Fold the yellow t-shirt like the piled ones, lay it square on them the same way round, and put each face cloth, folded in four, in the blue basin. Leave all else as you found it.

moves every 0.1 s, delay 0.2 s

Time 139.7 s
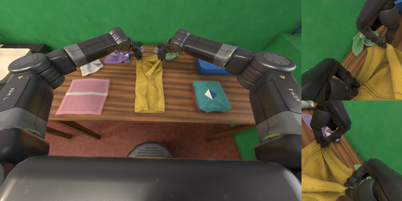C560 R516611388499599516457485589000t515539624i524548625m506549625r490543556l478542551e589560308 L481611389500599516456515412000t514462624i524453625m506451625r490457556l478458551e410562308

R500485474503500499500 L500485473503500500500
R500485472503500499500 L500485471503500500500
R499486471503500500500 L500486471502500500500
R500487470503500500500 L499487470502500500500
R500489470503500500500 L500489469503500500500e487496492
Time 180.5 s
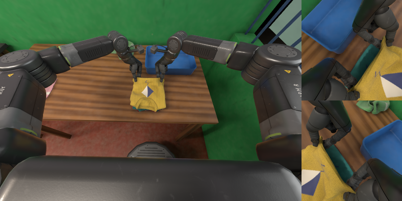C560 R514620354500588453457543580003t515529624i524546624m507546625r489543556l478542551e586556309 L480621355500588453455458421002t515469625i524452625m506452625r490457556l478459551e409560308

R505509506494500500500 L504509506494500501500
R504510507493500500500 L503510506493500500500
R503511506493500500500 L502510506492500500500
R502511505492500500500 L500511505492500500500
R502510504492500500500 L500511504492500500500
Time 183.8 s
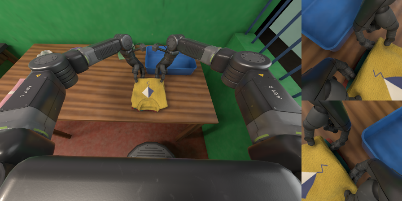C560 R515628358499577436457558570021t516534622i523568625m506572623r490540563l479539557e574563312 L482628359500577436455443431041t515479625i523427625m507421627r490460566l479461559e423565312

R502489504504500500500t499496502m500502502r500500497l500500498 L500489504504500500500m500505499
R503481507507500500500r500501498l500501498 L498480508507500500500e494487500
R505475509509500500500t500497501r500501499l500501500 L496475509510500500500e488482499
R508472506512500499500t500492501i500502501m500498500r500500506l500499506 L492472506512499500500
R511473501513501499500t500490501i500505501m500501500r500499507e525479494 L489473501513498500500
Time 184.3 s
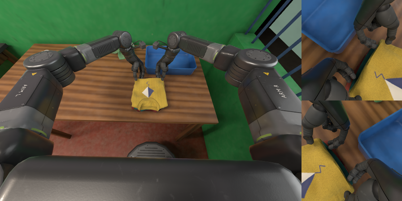C560 R516622361499582442457552574024t515531624i523568625m506572625r490541559l479541554e578559311 L481622362499582443455449427037t515479625i523427625m506427626r490460566l479461559e420561312

R514474497514502499500 L484474498514497501500
R518476495514503499500 L480476497514497501500
R522478494514503499500 L476478496513497501500
R525479493513503499500 L472479496513498500500
R529481490513503499500 L468481496513498500500
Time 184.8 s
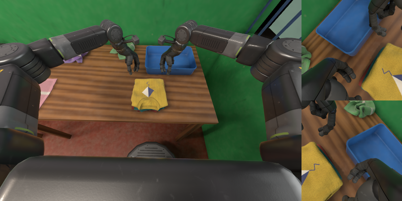C560 R524611362499593463461533586036t515521625i523572626m506573625r490540566l479539560e593550306 L472611363500593463459467415037t515479625i523427625m506427626r490460566l479461559e404553306

R532483488513503499500 L464483495513497501500
R534486486513503499500e536490473 L462486494513497501500
R533489484511502499500 L463489494512497501500
R527493485509502499500 L468493494509498501500
R521496488507501499500 L475495495507499500500e482497481
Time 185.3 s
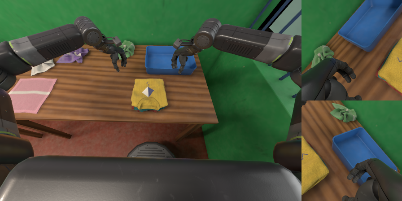C560 R539603357500599485466514593036t515521625i523572626m506573625r490540566l479539560e611545294 L455604362500599485463486408037t515479625i523427625m506427626r490460566l479461559e387551293

R513498493 L485498497
hold
R501498499500500500500
hold
R500499499
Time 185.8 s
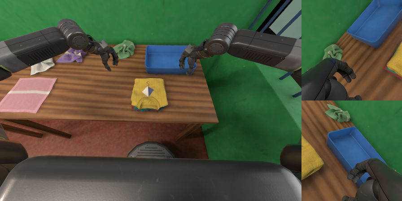C560 R545602354500600491467508594036t515521625i523572626m506573625r490540566l479539560e617545289 L448602361501600491464492407037t515479625i523427625m506427626r490460566l479461559e382550287

hold
L500498499
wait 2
B501502500
B504508500
B509519500
B515529500
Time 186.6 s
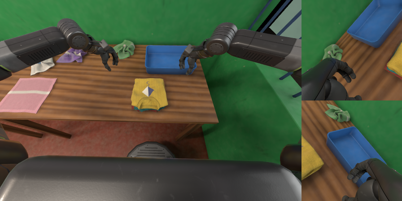C560 R545602354500600491467508594036t515521625i523572626m506573625r490540566l479539560e616545289 L448602361500600491464492407037t515479625i523427625m506427626r490460566l479461559e381550288

B520539500
B524547500
L498501501500500500500 B526552500
B528556500
L502498498 B529559500
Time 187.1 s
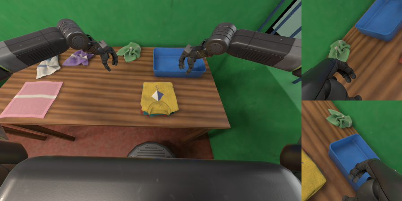C560 R545602355500600491467508594036t515521625i523572626m506573625r490540566l479539560e613545291 L447602361500600491464492407037t515479625i523427625m506427626r490460566l479461559e379550289

B529557500
B528555501
B526552500
B523546500
B519539500
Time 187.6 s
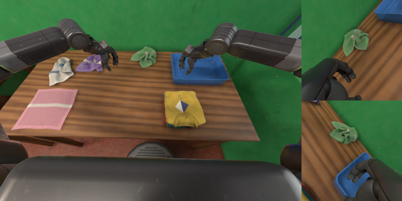C560 R546602354501600491467509594036t515521625i523572626m506573625r490540566l479539560e615545289 L448602361500600491464492407037t515479625i523427625m506427626r490460566l479461559e380550288

B515530500
B510520500
B505510500
hold
hold
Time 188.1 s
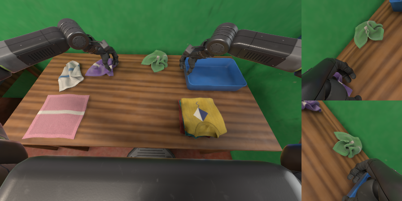C560 R546602354501600491467509594036t515521625i523572626m506573625r490540566l479539560e619545287 L449602360500600491464492407037t515479625i523427625m506427626r490460566l479461559e383549287

R495500505501502500500t500497500i500503500m500502500 L500500504501502500500t500503500i500497501m500497500 B500500500
R486503513502505500500m500503500 L495503511502503499500
R476506522503508500500t500497500 L493506519503505499500i500498500
R473508526504511499500 L494507523503508499500
R470510529504513499500 L496508525504510499500
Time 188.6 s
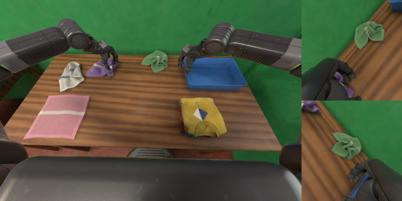C560 R542603358500600493471507595041t515519625i523575626m506575625r490540566l479539560e612546293 L447603364500600493462494408042t515482625i523424626m506425626r490460566l479461559e382551289

R470512530505514500500 L497508526505510499500
R469514530506514500500 L498509526506510499500
R470515528506515500500e458509524 L498509526506511499500
R472517527505515500500e457509521 L499510524505510499500
R474518525504516500500 L501511523503509499500
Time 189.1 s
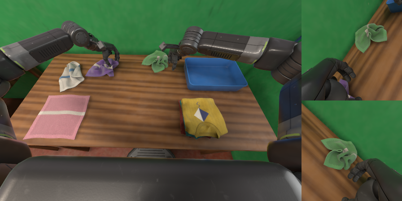C560 R527609373500600500493500600043t515518625i523575626m506576625r490540566l479539560e594550306 L446608377501600500447501415043t515482625i523424625m506424626r490460566l479461559e387555293

R475520524503517499500 L503511522502509499500
R477522522503517499500 L505511520502509499500
R480522519502516500500 L505510518502508499500
R483521516502514500500 L506510515502507499500
R488516512502511500500 L505507511502505500500
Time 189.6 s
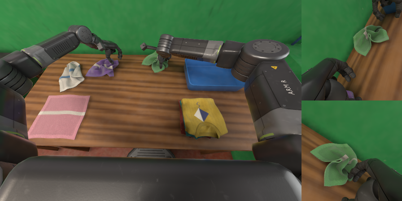C560 R515620385502600505521495598043t515518625i523575626m506576625r490540566l479539560e571557313 L446614388504600504434506425043t515482625i523424625m506424626r490460566l479461559e397561300

R492512508502508499500 L505505507501504500500
R497506503501505500500 L503501503
R499502500
hold
hold
